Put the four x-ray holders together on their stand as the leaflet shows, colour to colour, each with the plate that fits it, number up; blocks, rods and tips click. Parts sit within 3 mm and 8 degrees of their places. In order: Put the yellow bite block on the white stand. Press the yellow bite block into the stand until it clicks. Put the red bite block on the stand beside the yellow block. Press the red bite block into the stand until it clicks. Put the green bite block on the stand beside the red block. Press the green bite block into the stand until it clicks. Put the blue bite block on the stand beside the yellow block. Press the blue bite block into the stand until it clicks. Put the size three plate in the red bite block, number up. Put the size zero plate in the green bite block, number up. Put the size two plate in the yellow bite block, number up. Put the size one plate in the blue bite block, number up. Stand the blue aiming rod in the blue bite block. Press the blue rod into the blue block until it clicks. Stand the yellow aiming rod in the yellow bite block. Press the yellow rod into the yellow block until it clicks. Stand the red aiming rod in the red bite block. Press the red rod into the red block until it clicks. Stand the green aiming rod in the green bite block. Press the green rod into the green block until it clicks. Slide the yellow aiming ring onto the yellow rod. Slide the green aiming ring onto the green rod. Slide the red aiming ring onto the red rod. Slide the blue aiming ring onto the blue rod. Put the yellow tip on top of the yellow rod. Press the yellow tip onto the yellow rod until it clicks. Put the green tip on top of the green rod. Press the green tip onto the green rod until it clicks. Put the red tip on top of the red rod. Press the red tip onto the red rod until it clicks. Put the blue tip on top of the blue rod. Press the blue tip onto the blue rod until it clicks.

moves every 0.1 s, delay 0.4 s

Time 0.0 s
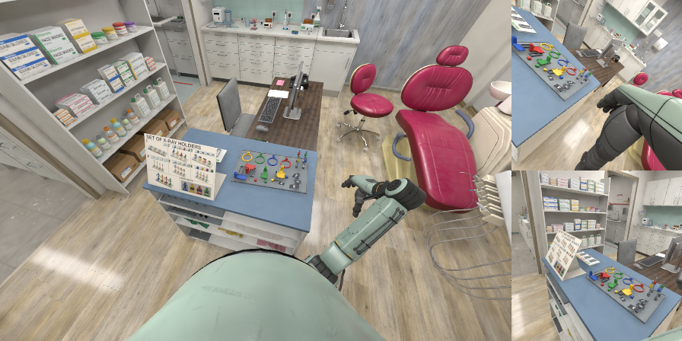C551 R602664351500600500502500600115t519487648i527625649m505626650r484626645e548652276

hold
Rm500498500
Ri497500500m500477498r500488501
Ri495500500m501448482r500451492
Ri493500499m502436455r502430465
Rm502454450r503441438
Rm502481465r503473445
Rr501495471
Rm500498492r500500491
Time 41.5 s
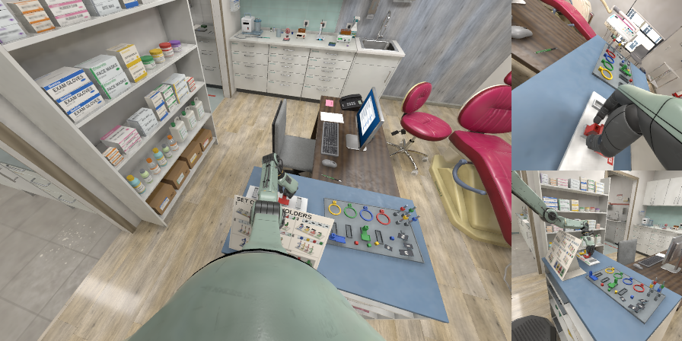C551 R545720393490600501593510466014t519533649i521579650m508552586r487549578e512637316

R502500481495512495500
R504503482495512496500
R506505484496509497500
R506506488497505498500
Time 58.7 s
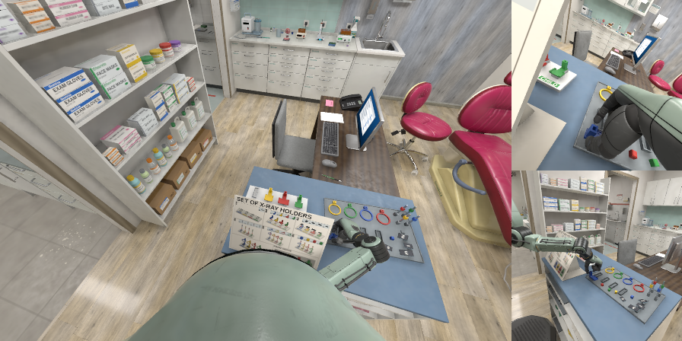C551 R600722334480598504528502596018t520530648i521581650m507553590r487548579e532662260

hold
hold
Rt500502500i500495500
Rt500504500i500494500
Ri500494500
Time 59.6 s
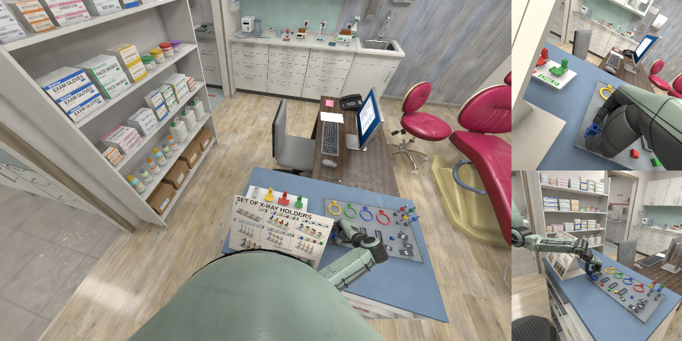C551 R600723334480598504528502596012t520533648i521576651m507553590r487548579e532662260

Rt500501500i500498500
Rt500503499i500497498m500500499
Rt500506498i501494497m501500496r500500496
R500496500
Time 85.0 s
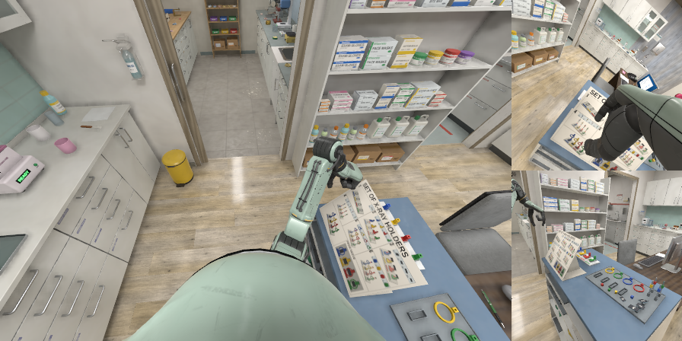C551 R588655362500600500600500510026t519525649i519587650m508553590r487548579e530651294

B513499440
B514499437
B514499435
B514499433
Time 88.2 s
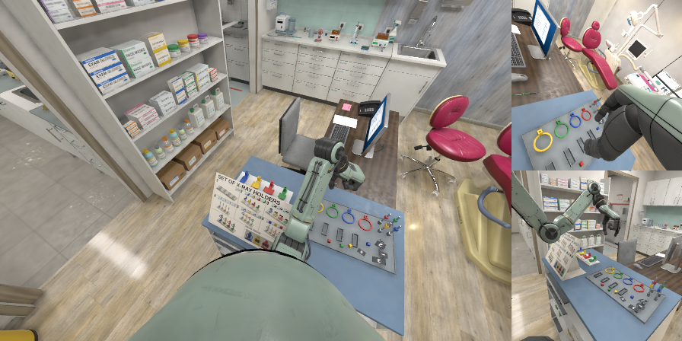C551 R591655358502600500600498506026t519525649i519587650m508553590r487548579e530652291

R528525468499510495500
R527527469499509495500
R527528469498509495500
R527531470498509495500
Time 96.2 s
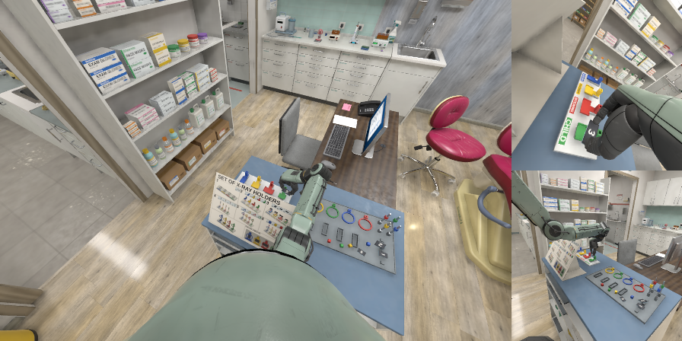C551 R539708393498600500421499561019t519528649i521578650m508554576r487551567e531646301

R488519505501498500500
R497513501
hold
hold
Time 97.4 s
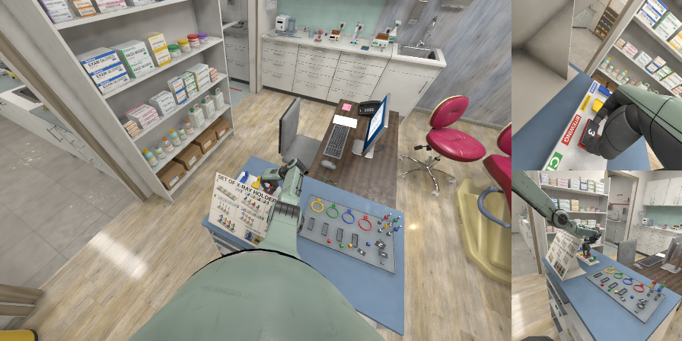C551 R520721402499600499412499548019t519528649i521578650m508554576r487551567e526636315

Rt501514497i501488497m500500501r500500501
Rt501507498i500496498m500499506r500498505
Rt501500499i499506499m500498509r500497508
Rt501498500i499509500m500499506r500499507
Rt501497500i499509500r500499507
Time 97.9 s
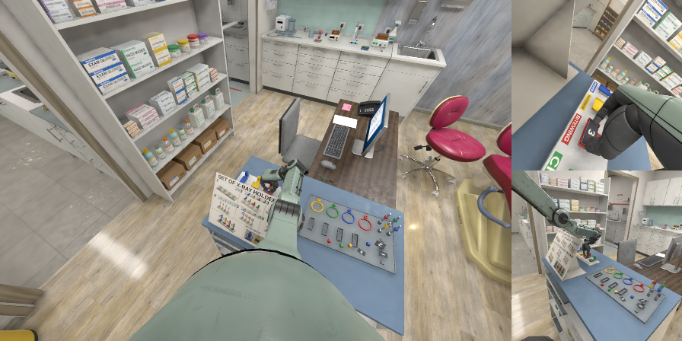C551 R521722402499600499412499548019t519528649i521578650m508554576r487551567e527635315

Ri498510501m499500503r500500505
Rt500496500i499504500m499500506
Ri499500500
R500498499t500496501i500498500
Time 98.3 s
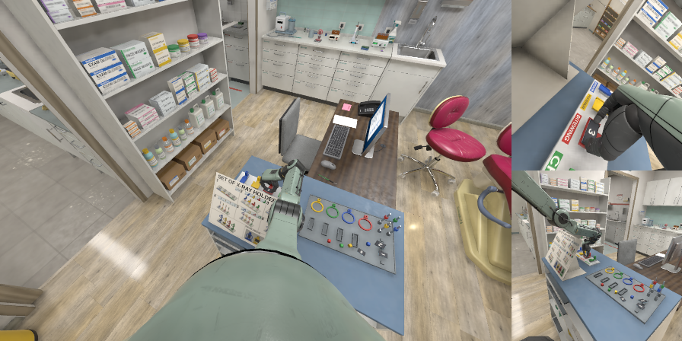C551 R521722402499600499412499548020t519528648i521582649m509552584r487549575e527635315

R500495499
R500492500
R500490501t500501500
R500492500t500502500
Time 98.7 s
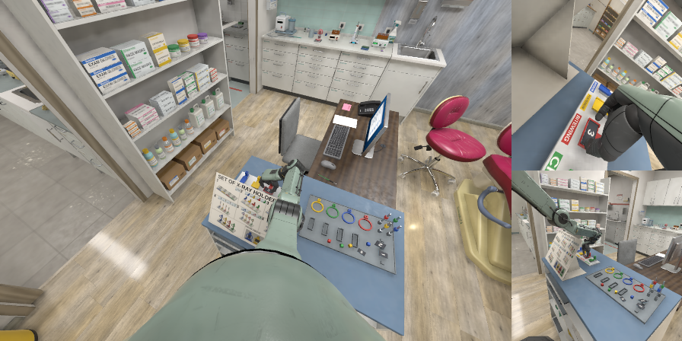C551 R520722402499600499412499548025t519526648i519589650m508552589r487549579e527636315

hold
hold
hold
hold
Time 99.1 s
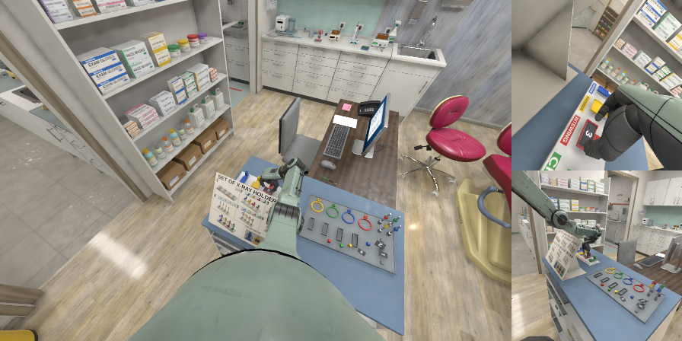C551 R520719402499600499412499548028t519523649i519588650m508552589r487549579e526638313

hold
R503491500500501500500t500504500i500496500
R507483498500504501500t500506500i500495500
R515481495500511501500i500495500
R523482491499516500500t500505500i500495500
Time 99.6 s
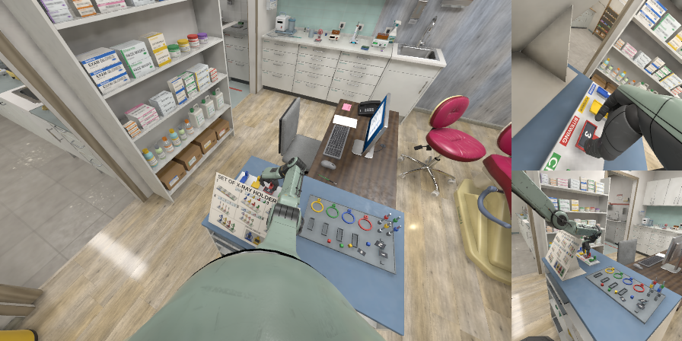C551 R520718402499600499412499548027t519525649i519588650m508552589r487549579e526638313

R531483488499521500500t500505500i501495500
R537486485500527500500t500502500i500498500
R541490482500530500500t501506499i501494499m500500499r500500499
R542493480499532500500t500501500i500498500m500500501r500499500
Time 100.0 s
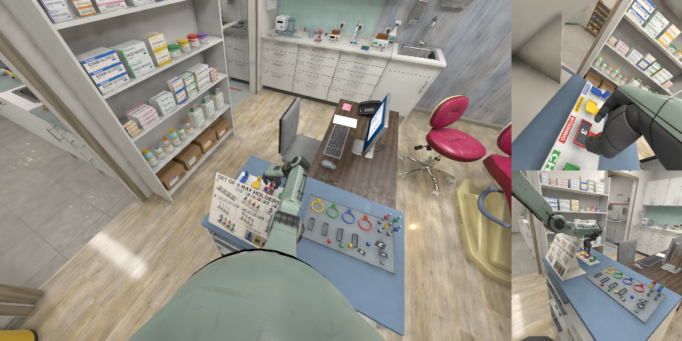C551 R527710400498600499420499560018t519531649i520583650m508552589r487549579e527644305

R542496479499532500500t500504499i500496499m500500499
R541498477499532500500t500498500i500501500m500500501r500500501
R540499476499532500500
R540500476500532499500i500501501
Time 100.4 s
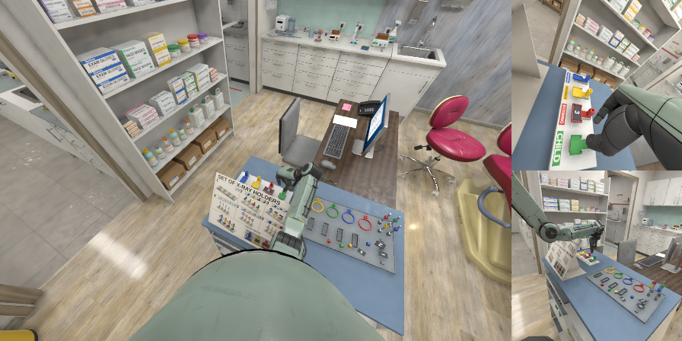C551 R544705393498600500453499588010t520536649i521578650m508552589r487549579e527653291

R540502475500533499500t500499500
R538503474499533499500
R537503473499532499500
R537503472500532499500
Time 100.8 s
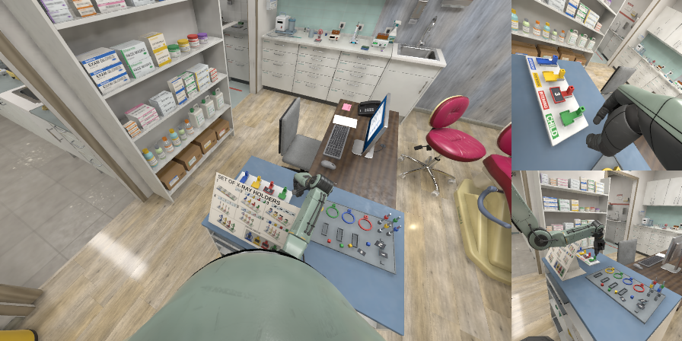C551 R562704383497600501500499600012t520534648i521579650m508552590r487548580e525659279

R537504471500533500500
R536505471499533499500
R535506470499532499500
R534506469499532499500
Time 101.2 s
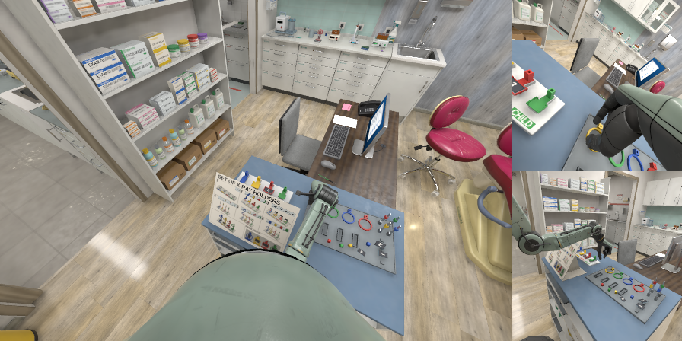C551 R578705371497600502547500588012t520534648i521578650m508552590r487548580e523662271

R533506468499533499500
R532507467499533499500
R532508467499532499500
R532508466499532499500
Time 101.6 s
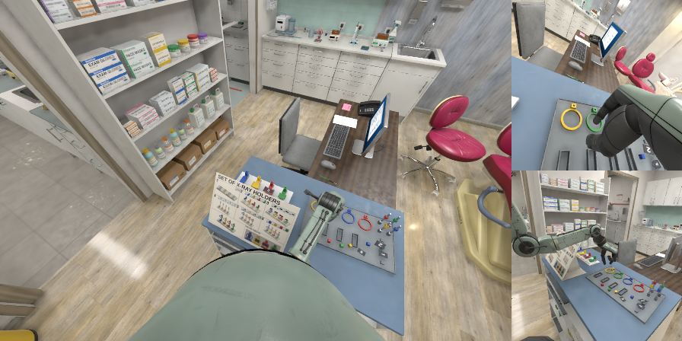C551 R594708359497600503583500556012t520534648i521578650m508552590r487548580e522663268

R531508465500532499500
R529509464500532500500
R528511463499533500500
R528511463499532499500
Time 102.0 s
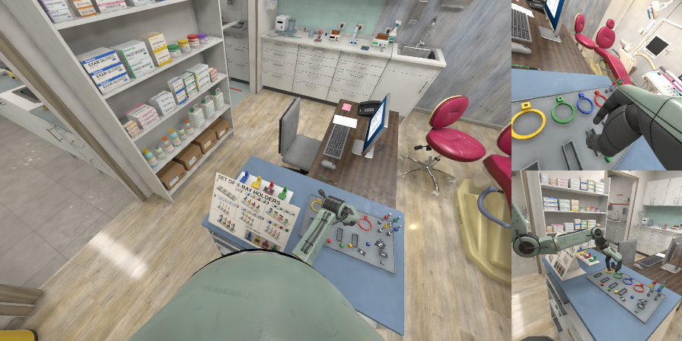C551 R608711344499600504600500510012t520534648i521578650m508552590r487548580e524662268

R526513463499531499500
R523514463499529500500
R518515469499524500500
R511515480499515500500
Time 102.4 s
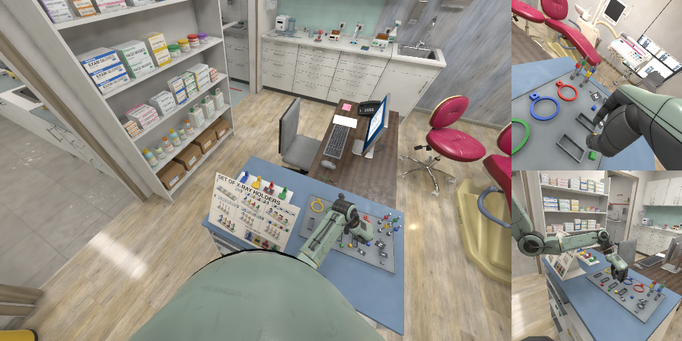C551 R621715329501600505593501462012t520534648i521578650m508552590r487548580e530660271

R505512490499508500500
R501506496
hold
hold
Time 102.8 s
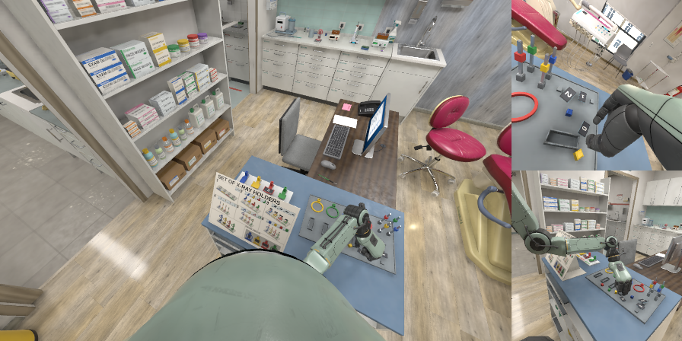C551 R629722316502600504574501433012t520534648i521578650m508552590r487548580e537657274

R502506501
R505513503499499499500
R504515503
R501514501
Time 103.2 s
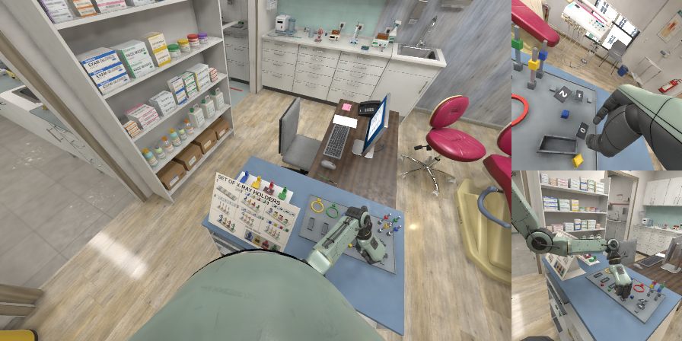C551 R629723315503600503572501431012t520534648i521578650m508552590r487548580e539657274

R500508500
R500502500
hold
hold
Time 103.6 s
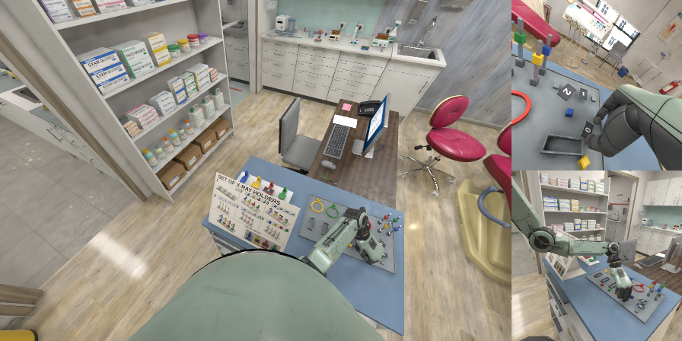C551 R630729316503600502573499431012t520534648i521578650m508552590r487548580e540655276

Rt500503500i500496500
Rt500504500i501494500
Rt500504500i501494500
Rt500504500i501492499
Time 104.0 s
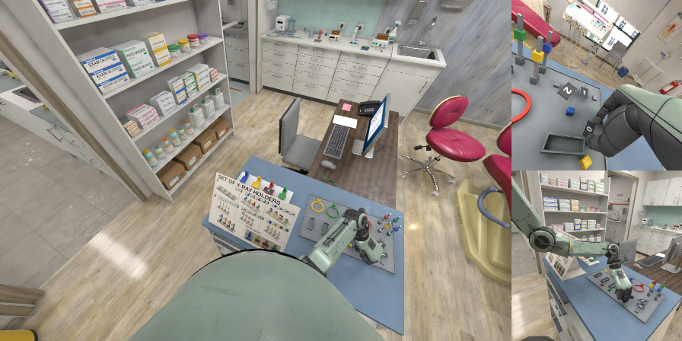C551 R631729316504600503573499431012t520534648i521578650m508552590r487548580e540655276

Rt500504500i501492499
Rt500504500i501493499
Rt500504500i500499500
Rt500501500i500496499
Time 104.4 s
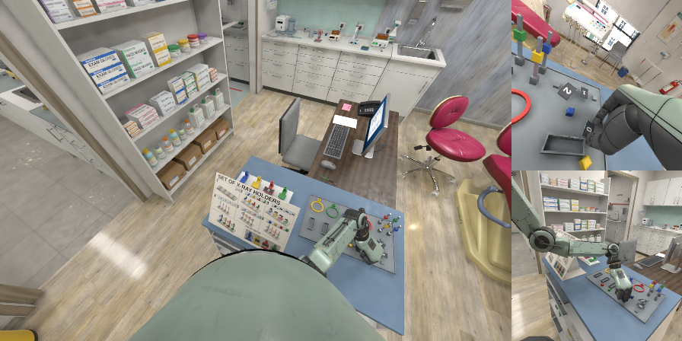C551 R631729316504600503573499431006t520538649i521574651m508552590r487548580e540655276

Rt500506498i501491497m500500498r500500498
Rt501510497i502487496m500499496r500500496
Rt501512496i503485495
Rm500500496r500500496
Rm500500496r500500497
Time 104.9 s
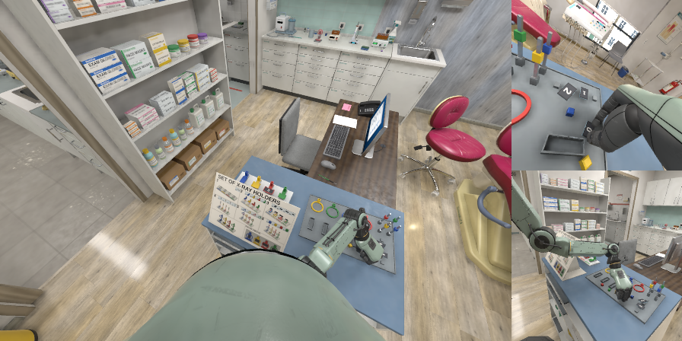C551 R631729316504600503573499431003t520540649i521571651m508552590r487549580e540655276

Rm500500496r500500497
Rm500500496r500501497
R499497501
R499488501m500500496r500501497
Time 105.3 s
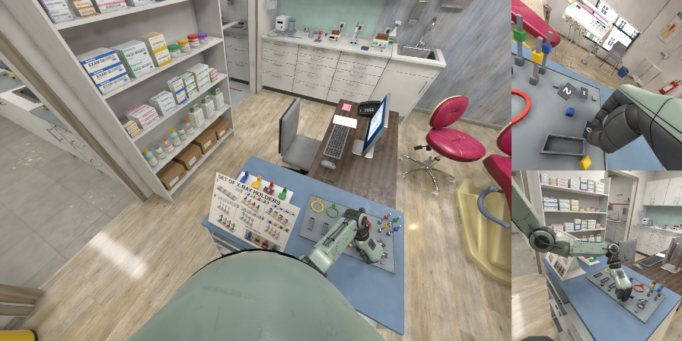C551 R631729316504600502573499431002t520540649i522571651m508552584r487549574e541655276

R494474506
R484463513500499500500m500501497r500501497
R473461522500498500500
R463467531499497501500
